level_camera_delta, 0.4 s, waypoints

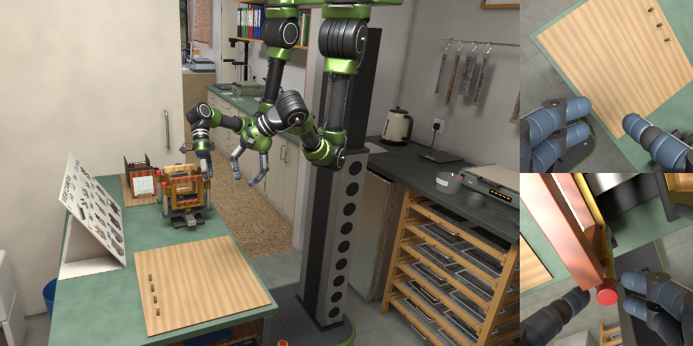R -179 544 1280, 14 99 2, -6 -2 100, 25, tips 0 -22 145, 12 21 146, -12 21 147. L -25 407 958, -23 97 -11, -93 -19 31, 25, tips 0 22 145, 12 -21 147, -12 -21 147. Base. Camera 1605, 2 38 93, 100 -4 0

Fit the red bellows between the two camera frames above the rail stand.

R474449505501509501501t500500500i500501500m500501500 L500500500500500500501t500499500i500501500m500501500 B500500500
